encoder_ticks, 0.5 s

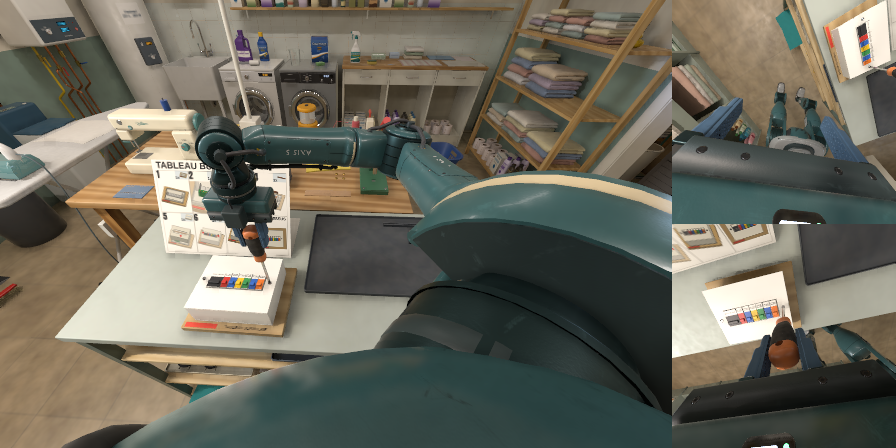R joints 76 43 -73 108 -97 100 111, 437 -171 260, 0 1 -100, -74 -67 -1, 32. L joints 121 45 -86 115 -58 104 -105, 340 161 463, 0 0 -100, 0 -100 0, 109. Torso joints 494. Base. Head -45 44. Camera 86 -57 625, 51 -51 -70, -71 -71 0
2916,2537,1218,3276,942,3183,3310,32,3426,2561,1072,3357,1385,3229,851,109,494,0,0,2048,1535,2552

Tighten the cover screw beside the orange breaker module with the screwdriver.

2929,2541,1214,3282,952,3188,2947,0,3426,2560,1072,3357,1385,3229,851,109,494,0,0,2048,1535,2552
